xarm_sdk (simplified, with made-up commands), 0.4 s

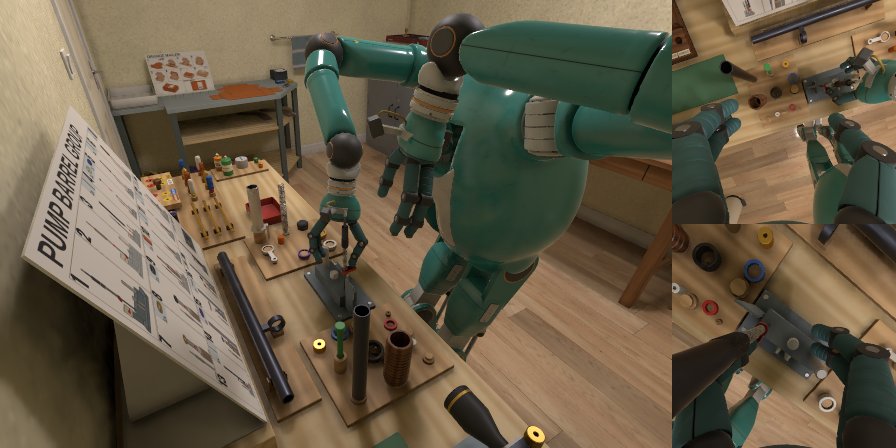R 401 114 122, 14 22 -96, 82 -57 -1, 59, tips 0 -39 145, 12 38 146, -12 38 146. L 345 278 335, 27 -3 -96, -9 -100 0, 99, tips 0 59 145, 12 -57 146, -12 -57 146. Base. Camera 542 733 617, -19 -82 -54, -97 23 -1
right.set_servo_cartesian([400.7, 113.6, 122.4, -179.4, -15.3, 55.1])
right.set_gripper_position(401)
right.move_thumb(0.0, -38.7, 145.0)
right.move_index(11.5, 37.8, 146.2)
right.move_middle(-11.5, 37.8, 146.2)
left.set_servo_cartesian([345.0, 277.6, 334.9, 179.7, -15.9, -5.3])
left.set_gripper_position(670)
left.move_thumb(0.0, 59.2, 145.4)
left.move_index(11.5, -57.4, 146.4)
left.move_middle(-11.5, -57.4, 146.4)
base.move(0.0, 0.0, 0.0)

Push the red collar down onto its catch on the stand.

right.set_servo_cartesian([400.7, 113.6, 93.1, -179.5, -15.3, 55.1])
right.set_gripper_position(409)
right.move_thumb(0.0, -39.2, 145.1)
right.move_index(11.5, 38.2, 146.2)
right.move_middle(-11.5, 38.2, 146.2)
left.set_servo_cartesian([345.2, 277.7, 334.7, 179.7, -15.9, -5.3])
left.set_gripper_position(674)
left.move_thumb(0.0, 59.5, 145.3)
left.move_index(11.5, -57.7, 146.3)
left.move_middle(-11.5, -57.7, 146.3)
base.move(-0.2, 0.0, 0.0)
